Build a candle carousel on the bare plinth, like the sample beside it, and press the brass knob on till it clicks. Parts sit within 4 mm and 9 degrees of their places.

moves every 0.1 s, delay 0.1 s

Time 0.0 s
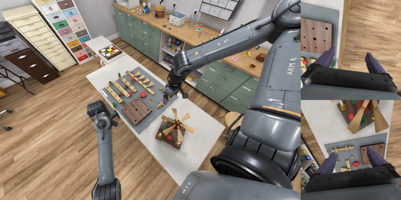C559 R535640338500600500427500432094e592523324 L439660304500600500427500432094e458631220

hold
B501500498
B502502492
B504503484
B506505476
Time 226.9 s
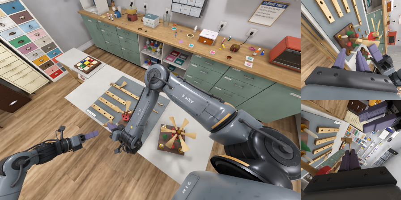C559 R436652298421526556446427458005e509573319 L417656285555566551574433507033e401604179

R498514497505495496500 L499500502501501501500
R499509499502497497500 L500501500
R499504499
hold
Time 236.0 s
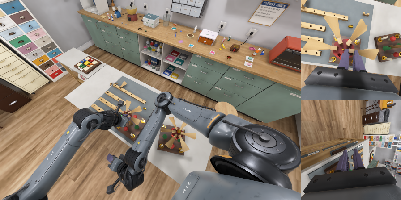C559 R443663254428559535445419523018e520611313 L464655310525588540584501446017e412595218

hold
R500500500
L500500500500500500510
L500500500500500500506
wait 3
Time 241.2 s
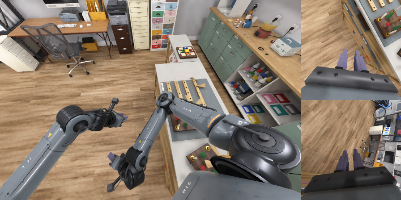C559 R445664255429560538447420529018e524614312 L462642305525588539584501445023e407586215

R525501526490515502500
R528502529490516502500
R530503532490515502500
R531502533490515503500
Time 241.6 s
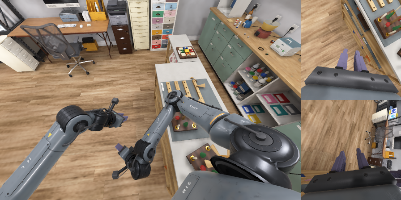C559 R456665267437564544459424551035e537617318 L462642305525588540584501445023e407586215

R533503534490516503500e540491517
R534504535490516502500e543490516
R535506536490515502500e548489513
R536507537490515502500e551489509
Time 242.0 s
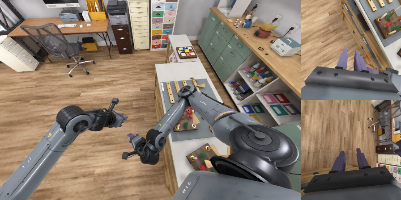C559 R468666279444568547474431568035e556614325 L462642305525588540584501445023e407586215

R536507537490516502500
R535508536491515502500
R530508530492512502500
R523507524494510502500
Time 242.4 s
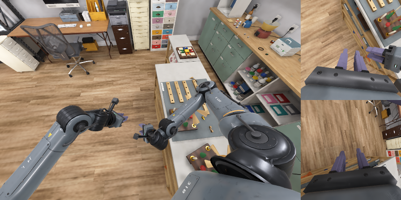C559 R486670297454574548496444583035e580609327 L462643305525588540584500445023e407586215

R520506520494509501500e541508483
R519506520494509501500e544517473
R522509521494509501500e540513472
R520508522495509502500e530505478
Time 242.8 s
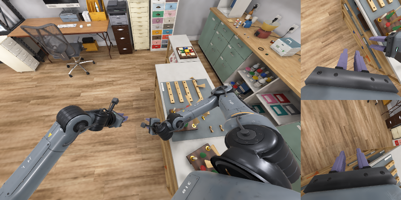C559 R496673307459578547510453587035e599612319 L462643305525588540584501445023e407586215

R522509525494510502500e524499484
R527513528492513502500
R531517531491515502500
R530520530490516502500
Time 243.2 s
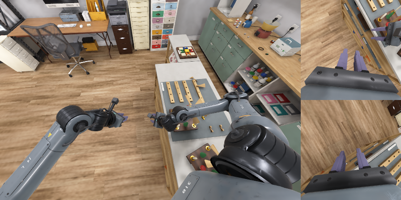C559 R507677318464582545526462589035e611611312 L462642305525588539584500445023e407586215

R528522528490516502500
R526524526490515502500
R524520523490515502500
R520503518493514503500
